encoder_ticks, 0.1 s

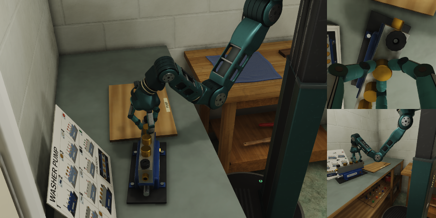R joints -40 33 105 -28 -105 -150, 471 257 157, 0 0 -100, -99 11 0, 25, tips 0 -19 150, 18 11 151, -20 11 152. Torso joints 652. Base. Camera 333 1253 934, 6 -82 -57, -100 -7 -2
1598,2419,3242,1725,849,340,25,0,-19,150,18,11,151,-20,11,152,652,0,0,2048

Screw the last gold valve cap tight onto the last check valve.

1593,2422,3235,1713,845,355,23,0,-20,150,19,11,152,-20,11,153,652,0,0,2048
